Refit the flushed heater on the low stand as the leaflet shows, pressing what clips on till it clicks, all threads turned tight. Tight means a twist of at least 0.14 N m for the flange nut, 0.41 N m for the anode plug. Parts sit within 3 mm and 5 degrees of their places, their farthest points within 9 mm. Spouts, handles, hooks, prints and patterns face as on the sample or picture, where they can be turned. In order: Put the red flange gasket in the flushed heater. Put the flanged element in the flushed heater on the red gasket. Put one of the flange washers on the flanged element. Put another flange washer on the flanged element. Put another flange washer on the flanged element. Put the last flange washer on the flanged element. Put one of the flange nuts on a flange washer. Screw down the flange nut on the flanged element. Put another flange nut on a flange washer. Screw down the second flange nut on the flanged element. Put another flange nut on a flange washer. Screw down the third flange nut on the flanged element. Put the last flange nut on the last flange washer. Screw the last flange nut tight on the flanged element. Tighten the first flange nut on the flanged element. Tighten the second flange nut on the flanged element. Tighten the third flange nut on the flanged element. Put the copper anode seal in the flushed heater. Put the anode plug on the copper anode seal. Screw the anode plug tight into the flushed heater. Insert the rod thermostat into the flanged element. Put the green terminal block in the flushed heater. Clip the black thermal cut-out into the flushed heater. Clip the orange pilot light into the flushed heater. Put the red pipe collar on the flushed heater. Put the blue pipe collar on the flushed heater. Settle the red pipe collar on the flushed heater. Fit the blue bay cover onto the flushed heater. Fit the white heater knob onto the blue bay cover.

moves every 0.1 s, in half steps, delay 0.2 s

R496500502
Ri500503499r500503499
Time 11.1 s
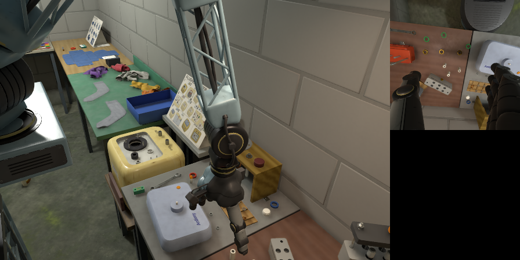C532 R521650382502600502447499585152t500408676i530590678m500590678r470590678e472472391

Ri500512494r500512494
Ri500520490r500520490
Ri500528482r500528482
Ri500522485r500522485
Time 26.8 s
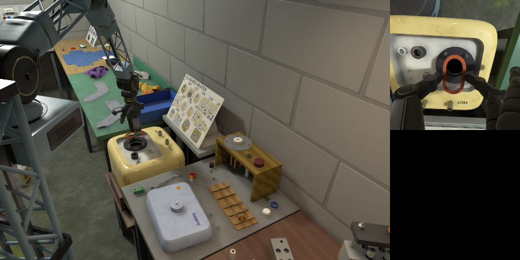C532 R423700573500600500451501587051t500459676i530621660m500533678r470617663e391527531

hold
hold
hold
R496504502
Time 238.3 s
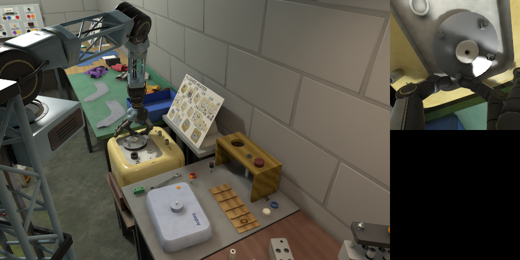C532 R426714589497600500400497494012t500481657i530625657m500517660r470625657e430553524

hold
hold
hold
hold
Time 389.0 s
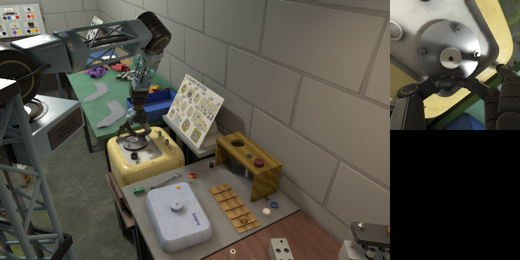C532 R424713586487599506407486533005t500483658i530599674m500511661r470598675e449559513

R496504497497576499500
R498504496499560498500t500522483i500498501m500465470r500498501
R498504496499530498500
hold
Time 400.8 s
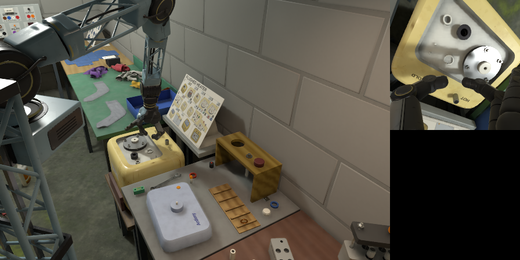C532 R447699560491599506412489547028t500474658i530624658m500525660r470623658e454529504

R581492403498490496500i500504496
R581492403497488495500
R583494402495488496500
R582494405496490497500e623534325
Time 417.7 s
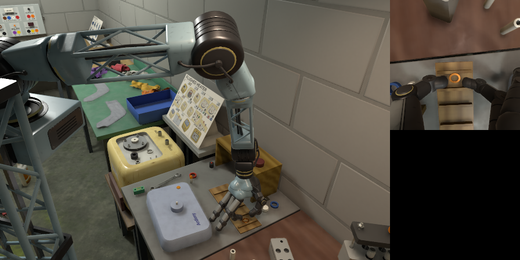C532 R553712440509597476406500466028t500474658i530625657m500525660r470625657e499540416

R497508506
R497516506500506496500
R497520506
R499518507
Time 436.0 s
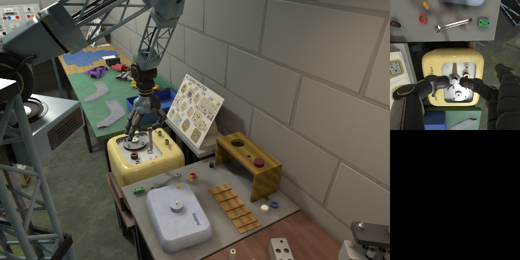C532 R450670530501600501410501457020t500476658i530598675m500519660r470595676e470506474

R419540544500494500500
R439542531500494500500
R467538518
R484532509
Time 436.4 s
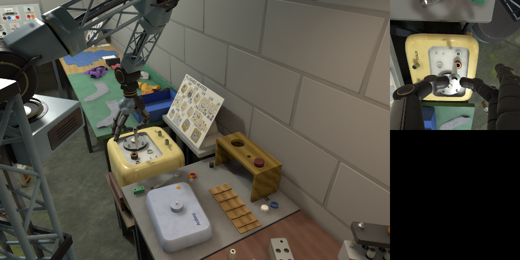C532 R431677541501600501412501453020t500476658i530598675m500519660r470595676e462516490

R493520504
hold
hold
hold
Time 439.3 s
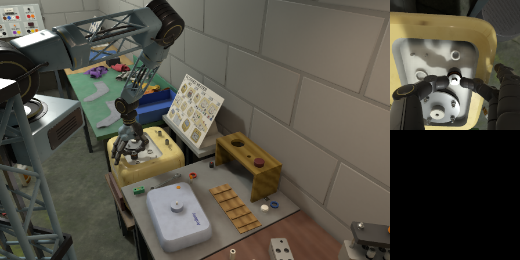C532 R427712543500600501412501452020t500476658i530597675m500520660r470595676e461546502

Rt500496500m500504500
Rt500498500i500507496r500508496
Rt500499500i500514491r500519490
Ri500520487r500520488
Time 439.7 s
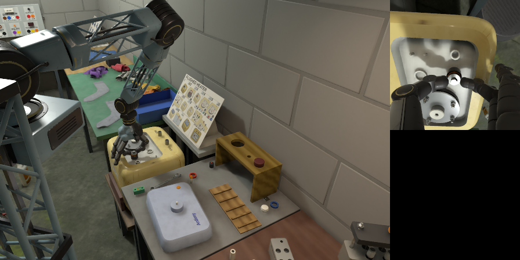C532 R427712543500600501412501452024t500474658i530598675m500521660r470595676e461547503

Rt500501500i500518487r500516489
Ri500513490r500510492
Ri500508494r500509492
Rr500507495
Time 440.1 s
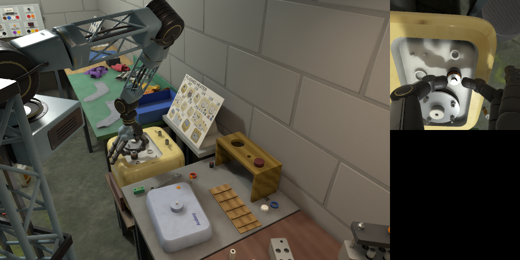C532 R427712543500600501412501452028t500473658i530616664m500524660r470614665e461547503

Ri500502498
R497504499498496501500
R498502501496478505500i500503497
R498500501492460507500
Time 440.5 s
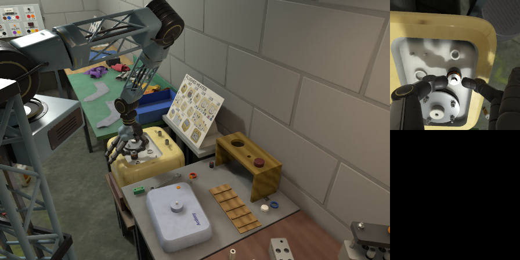C532 R427712543500600501412501452027t500474658i530623659m500524660r470624657e461547503

R496498502493450508500t500501500i500504497m500499500e575520425
R496498502491444509500t500504500m500496500e594544405
R500500500489442509500t500505500m500495500
R501502502488440507500m500495500e564534430
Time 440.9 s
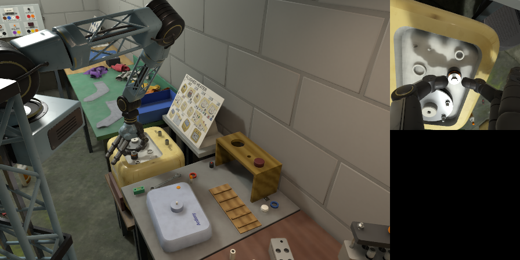C532 R427711544497600497427496432027t500474658i530622659m500524660r470624657e462547501

R495504503489442506500t500504500m500495500
R496506500489450504500t500503500m500495500
Rt500503500m500495500
R499506503496500502500t500504500m500495500
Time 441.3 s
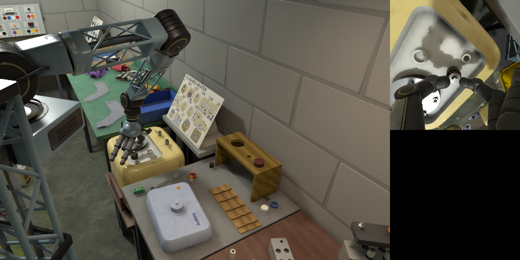C532 R427711543495599488461486409017t500478658i530625657m500518660r470624657e466554498

R496506502498514501500t500504500m500495500
R497506499499520498500t500504500m500500499e557512437
R496506500499538498500t500504499m500500499
R496508502500560500500t500500499m500498499e553498439
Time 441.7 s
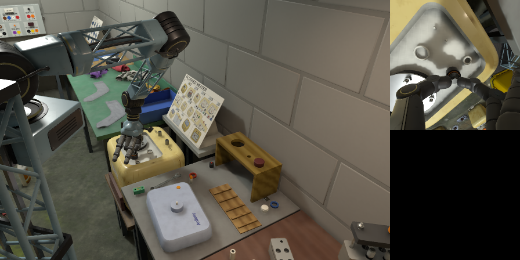C532 R427711543494599484468483407009t500481658i530625657m500514661r470624657e466555498

R497508499500582500500t500501498i500498502m500495498r500498501e526460468
R496506497497598499500t500502499i500493506m500493498r500494505e495426496
R497506499497604499500r500493506e486428503
R498506501499604498500i500493506m500495499r500492506
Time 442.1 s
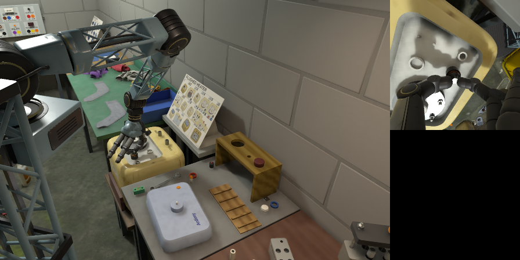C532 R427711543488599488435483426008t500482657i530625657m500513660r470624658e465551499

R499506498499604498500i500493505r500492506
R497508499497606499500r500492506
R496510497497608499500i500497502m500495497r500492505
R495510498497612499500i500495503
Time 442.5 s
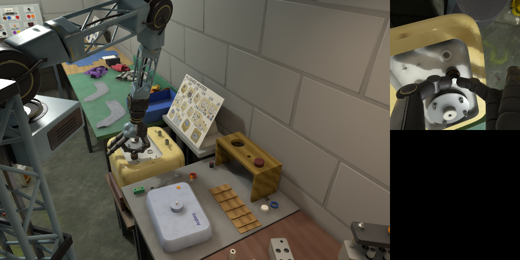C532 R427711543483599499402483490008t500482658i530617664m500513660r470615665e449536510

R494508497497618499500i500495503m500494497
R495508498499622498500r500499501
R494508497499622498500i500496502
R492508498497620499500
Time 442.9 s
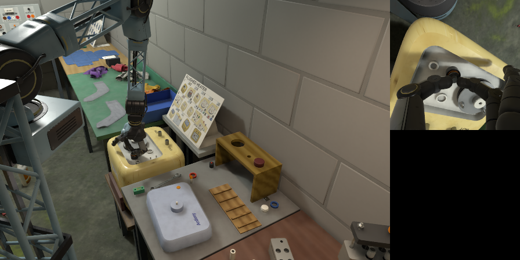C532 R427711544486598512426482565008t500483658i530610668m500513660r470607670e431529519

R493508499497618499500
R493508499497616499500r500499500e543504483
R493508499497616499500e546504484
R493508499498616501500e539502488
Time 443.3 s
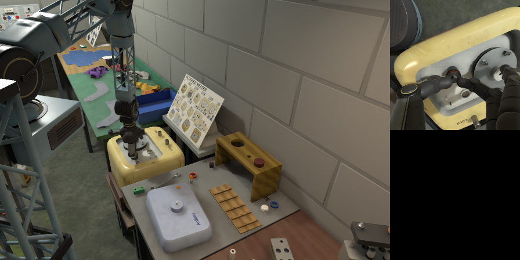C532 R427711544500598518502482598008t500483658i530606670m500513660r470607670e414528526

R494508501500614500500e530506493
R494508501499610498500e520502496
R494508501497608499500e509506500
R493508504497600499500
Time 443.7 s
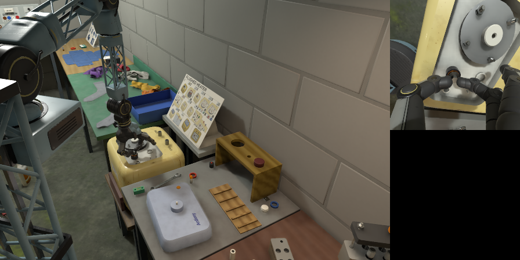C532 R427711543512598512574483565008t500482658i530606670m500513660r470606670e401529530

R494510506497586499500t500504498i500497502m500494498r500497502
R494508506497562499500i500494503m500493497r500494503
R496508505498532501500i500493504r500493504
Ri500493504r500493504
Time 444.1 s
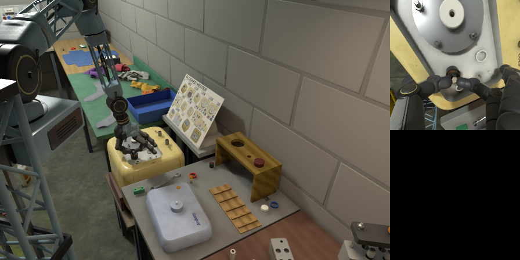C532 R427711543517599501599483500008t500482658i530606670m500513660r470605671e378532534

R497510504498500501500
R498510505i500496502r500496502
R497510504498496501500t500502499i500499500m500496498r500499500
R496510505498486501500t500501500i500501499m500499500r500502499
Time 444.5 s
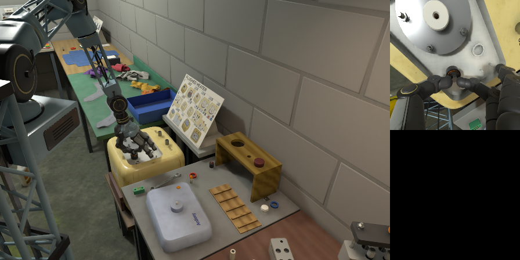C532 R427711543517599499597483485007t500483658i530598675m500513660r470598675e373534534

R496510505498472501500t500499500i500503499m500501500
R497508504498454501500
R497508504498434501500t500498500m500501500
R497508504496410502500t500498500m500501500
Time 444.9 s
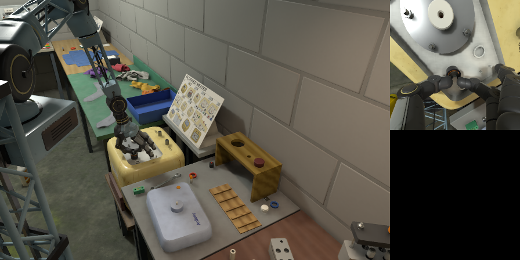C532 R427711543518598500598482494008t500483658i530598675m500514660r470598675e377533534

R498508505497396504500t500497500m500502500
R498508505499388503500t500498500m500502500
R500506504499386503500t500499500
R499506503499386503500
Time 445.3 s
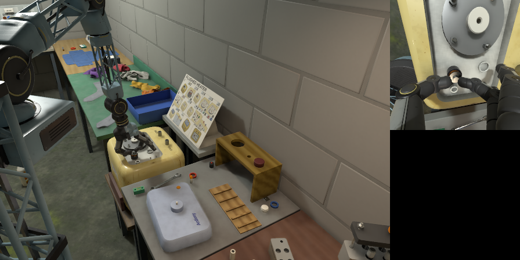C532 R426711543515598509584482551012t500481658i530599674m500516660r470599675e397530531

R498506501499386503500i500506497m500501500r500506497
R496504500499384503500i500515491r500516491
R497504499498382501500i500515491r500516490
R495504498498380501500i500513491r500513491
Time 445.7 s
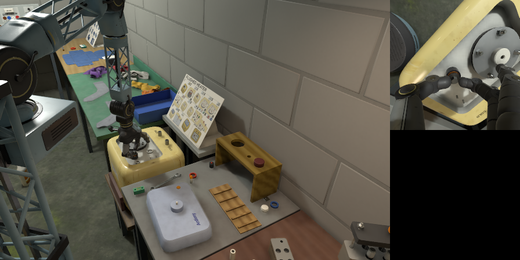C532 R427711544503598517520482596015t500480658i530600674m500518660r470600674e414529527

R494504497498382501500t500502500i500514489m500498499r500513489
R492504498498400501500t500505500m500494499
R492506498498424501500m500495500
R490506499498460501500t500504500m500495500
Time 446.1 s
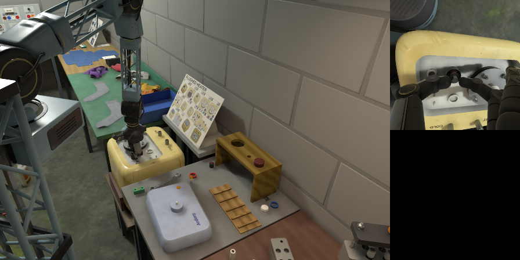C532 R427711544489598514440482578015t500480658i530618663m500518660r470618663e427529522

R495508498498494501500t500501500m500500501
R492510498498512501500t500500499i500499500m500497498r500499501
R492510498497520499500t500501499i500496503m500495497r500496504
R492508498497536499500i500494505r500494505
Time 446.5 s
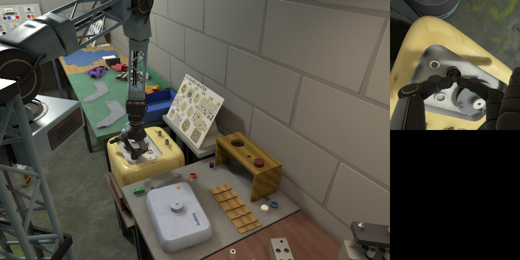C532 R427711544485598510417482554007t500484658i530625657m500514661r470624657e434530518

R492508498498556501500t500502499i500492506m500495498r500492506
R492508498498582501500i500492506r500492506
R492508498498604501500t500503499i500492506m500494498r500492506
R490508499497614499500t500504498i500492505m500493497r500492505
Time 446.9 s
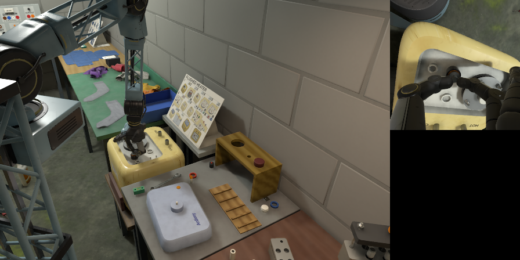C532 R427711544488598513434482573007t500484658i530619662m500513660r470618662e429529521

R490508499497618499500i500492505r500492505e540504482
R491508500499618498500i500492505r500492505
R491508500499620498500i500492505r500492505
R492508502497616499500i500492505r500492504
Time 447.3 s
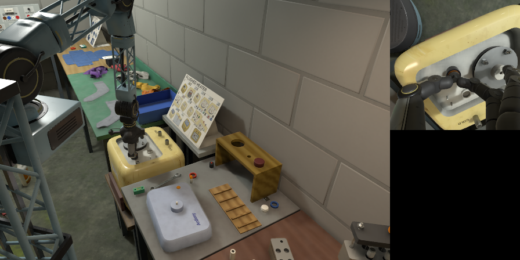C532 R427711543500598517504483598006t500484658i530609668m500513660r470609668e416528526

R492508502498614501500i500491504r500491504
R492508502500610500500
R493508504499608498500i500495502r500495503
R493508504497600499500
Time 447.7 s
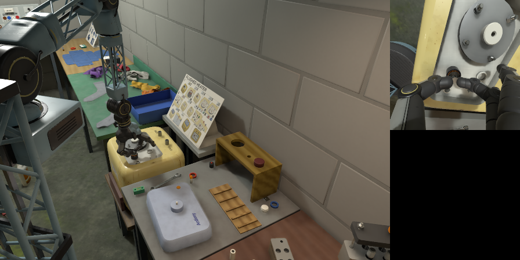C532 R427711543512599512577483562006t500484658i530600674m500513660r470599674e401529530

R495510503497586499500
R495510503497576499500
R497508504499574498500
R497508504499576498500
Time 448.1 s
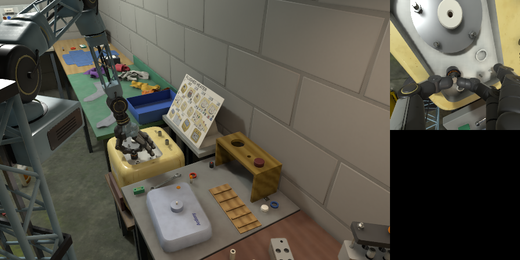C532 R427711543516599501599484497006t500484658i530595676m500513660r470595676e379532534

R497508504497578499500
R500508504497578499500
R500508504499580498500e528540510
R500508504500580500500e543532511
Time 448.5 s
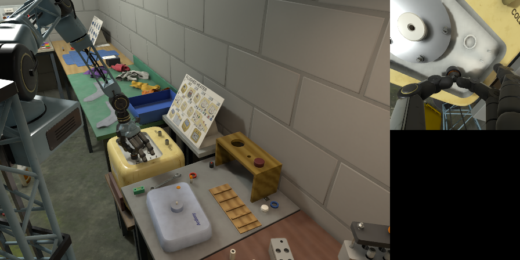C532 R426711543514599492582484446006t500484658i530595676m500513660r470594677e356542534

R500508504500582500500
R502508504498584501500
R502508504498586501500
R504508503498590501500e581506515
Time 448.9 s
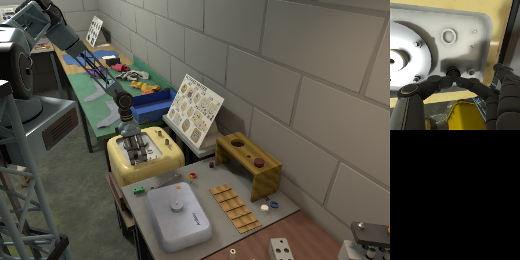C532 R426711543508599486539484409006t500483658i530595676m500512660r470594677e348551534

R504510503498596501500e583502514
R504508503500592500500e580498513
R503508501500580500500e579488511
R503508501498558501500e574486510
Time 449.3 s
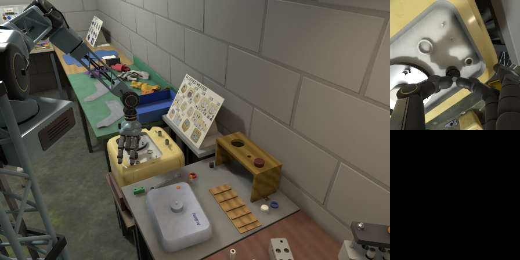C532 R426711543497599484476483404006t500483658i530595676m500512660r470594677e352555535

R502508499499528503500e564488508
R502508499
hold
hold
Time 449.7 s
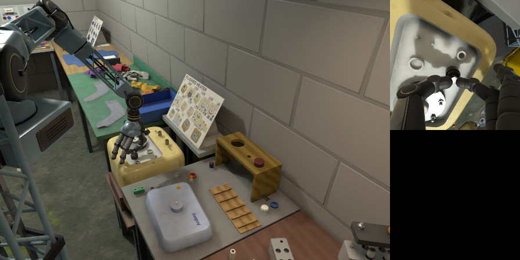C532 R426711543490599487438483423006t500483658i530595676m500512660r470594677e357556535

R499504503500500500500
hold
hold
hold
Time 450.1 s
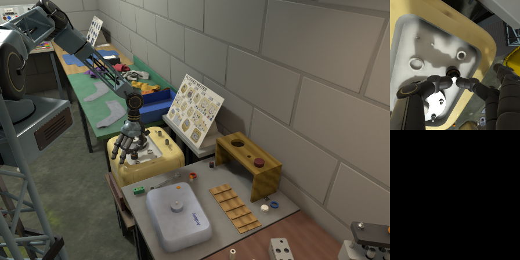C532 R426711543490599487438484423006t500483658i530595676m500512660r470594677e357556536

R499504503500500500500
hold
hold
Rm500496498
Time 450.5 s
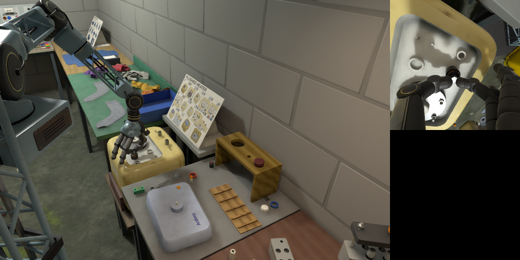C532 R426711543490599488438484423006t500483658i530595676m500512660r470594677e357556536

R499504503498498501500t500504498m500497498
R500506500498490501500t500501499m500499499
R502508499498478501500t500499500m500501500
R500508500498460501500
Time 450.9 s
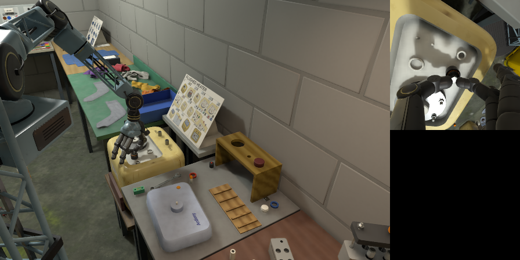C532 R426711543490599487439484423006t500483658i530595676m500512660r470594677e358556536

R498506501498442501500t500499500m500502500
R498506501498420501500t500498500e564440504
R496506502498404501500t500497500m500503500e580426504
R497504504498398501500t500497500
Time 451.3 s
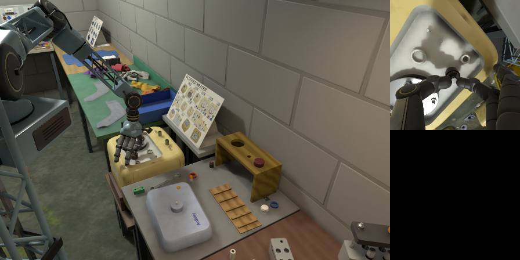C532 R426711543495599484467483407009t500481658i530595676m500513659r470594677e357556536

R497504504498398501500
R498504505500400500500
R497504506500402500500
R497504504500402500500t500500501i500505497m500502500r500506497
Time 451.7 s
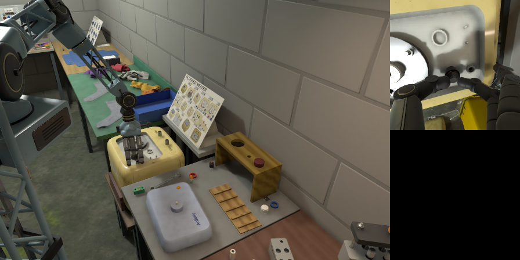C532 R426712542506599484537483409014t500478658i530595676m500515659r470594677e361549536

R498504505500400500500t500502500i500514493r500515492
R500504504500400500500i500517491r500516491
R501504506498396501500t500502500i500517490r500516490
R502506504498388501500i500513491r500514490
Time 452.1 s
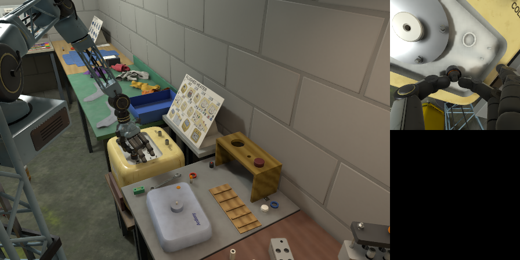C532 R426711542515599493588483456015t500479658i530603672m500517660r470603672e368541535

R505506504499384503500i500511492r500512491
R505506504499384503500i500508493r500509493
R505506504499384503500i500505496
R502508504499384503500i500503497r500503498
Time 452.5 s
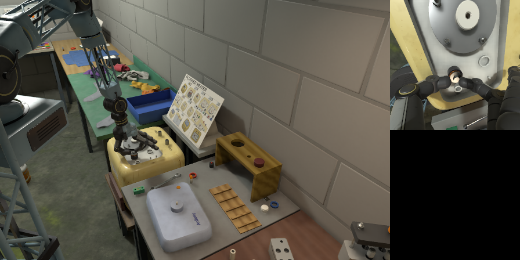C532 R426711543517598506592482534015t500480658i530620661m500518660r470620661e389534534

R502506499499394503500r500502498
R502504499499410503500i500501499
R499504498501422502500i500501499
R496504497501418502500
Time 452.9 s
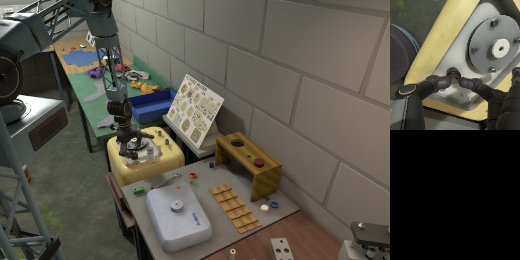C532 R427711544508598516540483590015t500480658i530623658m500518660r470624658e408532529

R494502497498404501500r500503497
R494502497498392501500r500503497
R494502497500388500500r500503497
R491502496500390500500r500503497
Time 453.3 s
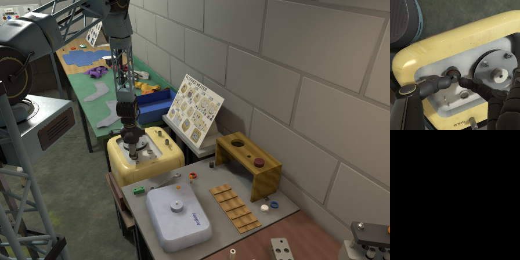C532 R427712544496598517477483596014t500480658i530624657m500518660r470619662e419530526

R488502495500396500500r500503497
R488502495499402498500t500501500m500499500r500507494
R486502496499414498500t500504500m500496500e709554365
R480506497497428499500t500505500m500499500
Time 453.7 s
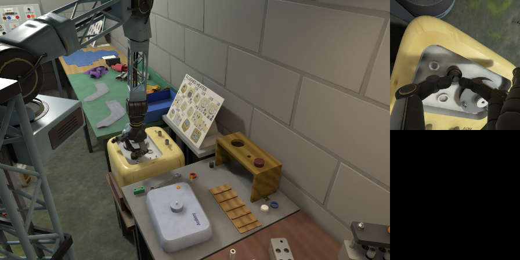C532 R428711544485598510417482552014t500480658i530624657m500518660r470617664e433530519

R490510499498462501500m500501500
R495512496498494501500t500499500m500499500
R492508498497512499500t500500499i500498502m500496498r500500499
R489508497497520499500t500501498i500494505m500493497r500496503
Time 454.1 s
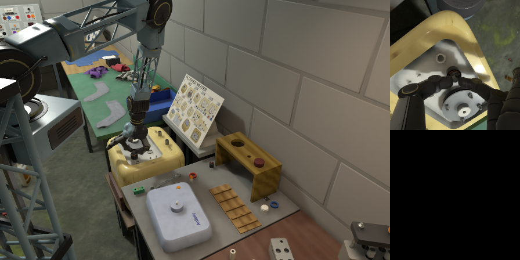C532 R428711544482598503403482514010t500484658i530624657m500517660r470623658e450535509

R494508497497538499500t500502500i500501500m500499500r500502498
R493510495499556498500t500499501
R493510495499574498500t500501500i500502498m500498500r500506494
R488510495497586499500t500502499i500495505m500494498r500501499
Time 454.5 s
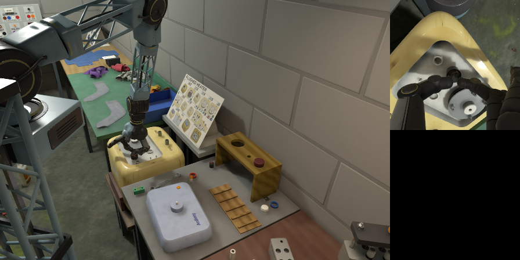C532 R428711544483598506408482534008t500484657i530622659m500515660r470618663e446533512

R490508494497596499500t500502499i500493506m500495498r500497502
R490508494497602499500t500504498i500492506m500495497r500496503
R488510495497608499500t500504498i500492506m500494497r500495504
R489508497497610499500i500492506r500496503
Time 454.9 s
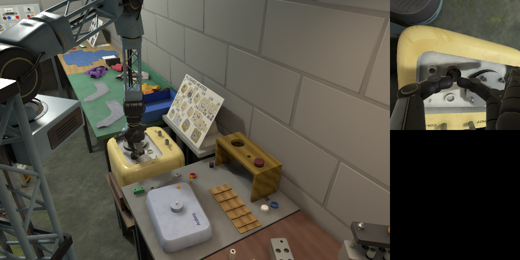C532 R428711544490598515447482583007t500484658i530619662m500514660r470616665e425529523

R490508499499612498500i500492505r500497502
R489508501499612498500i500492505
R489508501497614499500i500492505r500498501
R490508503498616501500i500492505r500497502
